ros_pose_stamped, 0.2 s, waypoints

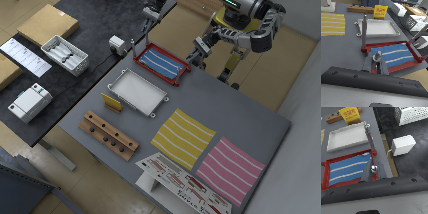R 447 -324 146, 73 3 -68, 4 -100 0, 15. L 430 -14 124, 81 -29 -51, -34 -94 0, 15. Base. Camera 1183 428 1236, -34 -30 -89, -65 76 -1
right_pose: {position: {x: 0.4474, y: -0.3239, z: 0.1462}, orientation: {x: -0.916, y: -0.018, z: -0.401, w: 0.009}}
right_gripper: {position: 0.0153}
left_pose: {position: {x: 0.4296, y: -0.0141, z: 0.1240}, orientation: {x: 0.857, y: -0.148, z: 0.486, w: 0.086}}
left_gripper: {position: 0.0152}
base: {forward: 0.0000, left: 0.0000, turn_left: 0.000}

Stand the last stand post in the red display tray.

right_pose: {position: {x: 0.4475, y: -0.3239, z: 0.1402}, orientation: {x: -0.917, y: -0.017, z: -0.399, w: 0.009}}
right_gripper: {position: 0.0000}
left_pose: {position: {x: 0.4306, y: -0.0139, z: 0.1180}, orientation: {x: 0.858, y: -0.148, z: 0.484, w: 0.085}}
left_gripper: {position: 0.0000}
base: {forward: 0.0001, left: 0.0000, turn_left: 0.000}
